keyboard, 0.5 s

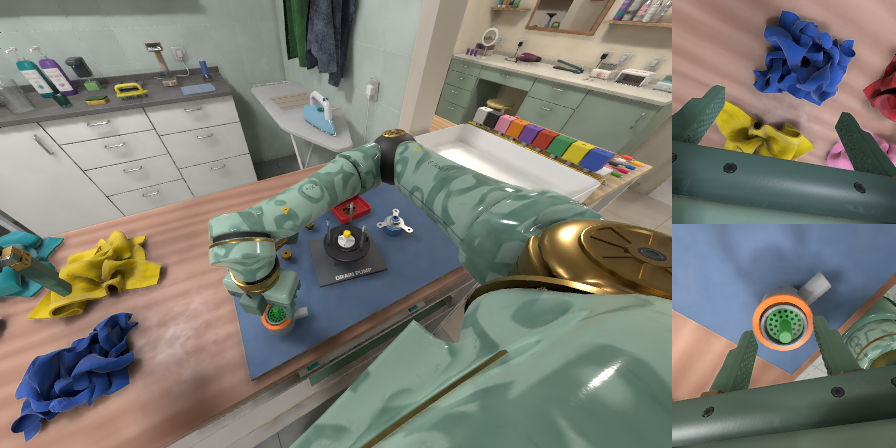R -120 433 188, 0 100 0, 97 0 -24, 56. L -461 310 128, 0 100 0, -77 0 -64, 110. Base. Head -40 46. Camera 516, 0 72 70, 100 0 0

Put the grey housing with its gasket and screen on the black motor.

R> f14
